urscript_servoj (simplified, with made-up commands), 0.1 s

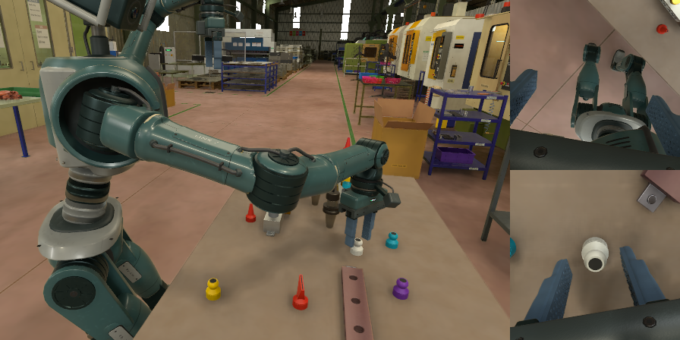R joints 72 37 -75 68 -105 89 103, 569 -273 41, -1 -1 -100, -96 -28 1, 49. L joints 157 39 -115 107 -37 98 -120, 314 160 416, 0 0 -100, 0 -100 0, 110. Torso joints 421. Base. Camera 108 -860 457, 30 89 -34, 95 -31 2
right: servoj([1.2606, 0.6414, -1.3072, 1.1790, -1.8342, 1.5570, 1.7983])
right: rq_move(140)
left: servoj([2.7384, 0.6779, -1.9988, 1.8615, -0.6466, 1.7126, -2.0920])
left: rq_move(0)
set_torso([0.421])
set_base([0.000, 0.000, 0.0000])

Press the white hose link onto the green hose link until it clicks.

right: servoj([1.2272, 0.6294, -1.3162, 1.1537, -1.8501, 1.5138, 1.7891])
